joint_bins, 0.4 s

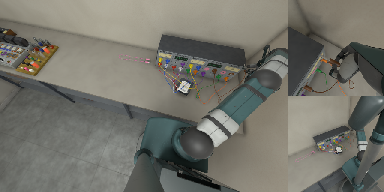R joints 35 69 40 55 66, 687 -399 1090, 31 46 -84, -3 -87 -49, 2, tips 19 34 106, 19 57 108, 6 45 63. Torso joints 827. Base. Camera -2 189 1756, 40 11 -91, 26 -96 0

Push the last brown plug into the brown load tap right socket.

128 128 127 129 128 0 128 128 128 128 128 128 128 128 128 121 128 128 128
